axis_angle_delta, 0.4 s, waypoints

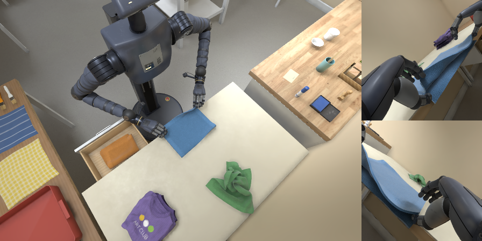R 358 -144 835, 60 29 -74, 67 32 67, 41, tips 15 19 124, 21 74 125, 4 75 125, -13 74 122, -28 77 109. L 344 133 835, 47 -47 -74, -52 53 -67, 40, tips 15 -19 124, 21 -71 125, 4 -76 126, -13 -75 122, -27 -77 109. Base. Camera 683 -291 1839, -29 26 -92, 63 77 2

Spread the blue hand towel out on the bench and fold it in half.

right position: -0.1 -0.2 0.1; rotation: -0.04 0.06 1.00 0.2; gripper: 4.1; thumb: 0.0 0.0 0.0; index: 0.0 0.0 0.0; middle: 0.0 0.0 0.0; ring: 0.0 0.0 0.0; little: 0.0 0.0 0.0
left position: -0.1 0.1 0.0; rotation: 0.63 -0.33 0.70 0.2; gripper: 4.0; thumb: 0.0 0.0 0.0; index: -0.1 -0.3 0.0; middle: 0.0 0.1 -0.1; ring: 0.1 0.1 0.0; little: 0.0 0.0 0.0
base: 0.0 0.0 0.0
